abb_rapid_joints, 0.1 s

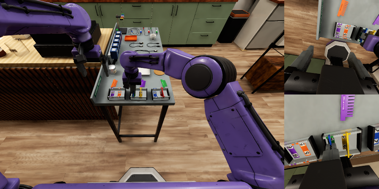R joints 119 -15 34 59 -4 -76 65, 561 47 41, -1 0 -100, -3 -100 0, 3. L joints 157 4 10 89 16 -81 33, 529 206 205, 0 0 -100, 0 -100 0, 94. Torso joints 691. Camera 126 -1 551, 62 -1 -78, -1 -100 0
T_ROB_R: MoveAbsJ [119.5,-15.5,34.3,58.9,-3.6,-76.3,65.3], vmax, fine, tool0;
T_ROB_R: g_MoveTo 2.8;
T_ROB_L: MoveAbsJ [156.7,3.5,9.6,89.3,15.5,-80.7,33.2], vmax, fine, tool0;
T_ROB_L: g_MoveTo 94.0;
Set_torso [691.1];

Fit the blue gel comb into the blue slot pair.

T_ROB_R: MoveAbsJ [121.9,-14.7,35.1,59.4,-2.2,-78.6,65.8], vmax, fine, tool0;
T_ROB_R: g_MoveTo 0.0;
T_ROB_L: MoveAbsJ [156.7,3.5,9.6,89.4,15.5,-80.7,33.2], vmax, fine, tool0;
